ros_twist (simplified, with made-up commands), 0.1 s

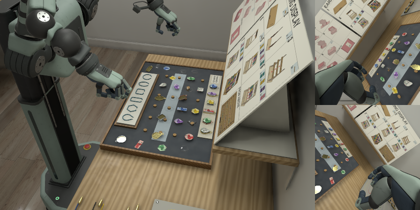R 406 -299 271, 0 0 -100, 100 9 0, 23, tips 13 15 91, 13 64 91, 5 37 63, -9 34 56. L 452 155 240, 0 -1 -100, -99 13 0, 23, tips 13 -15 90, 13 -64 91, 5 -37 63, -8 -34 56. Base. Camera 705 -895 805, -21 73 -65, 97 26 -3

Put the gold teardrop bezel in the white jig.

right_twist: {linear: {x: 0.013, y: -0.004, z: -0.006}, angular: {x: 0.00, y: 0.00, z: 0.00}}
right_gripper: {position: 0.023}
right_thumb: {thumb_x: 0.000, thumb_y: 0.000, thumb_z: 0.000}
right_index: {index_x: 0.000, index_y: 0.000, index_z: 0.000}
right_middle: {middle_x: 0.000, middle_y: 0.000, middle_z: 0.000}
right_ring: {ring_x: 0.000, ring_y: 0.000, ring_z: 0.000}
left_twist: {linear: {x: 0.012, y: -0.004, z: -0.005}, angular: {x: 0.00, y: 0.00, z: 0.00}}
left_gripper: {position: 0.023}
left_thumb: {thumb_x: 0.000, thumb_y: 0.000, thumb_z: 0.000}
left_index: {index_x: 0.000, index_y: 0.000, index_z: 0.000}
left_middle: {middle_x: 0.000, middle_y: 0.000, middle_z: 0.000}
left_ring: {ring_x: 0.000, ring_y: 0.000, ring_z: 0.000}
cmd_vel: {linear: {x: 0.000, y: 0.000}, angular: {z: 0.00}}
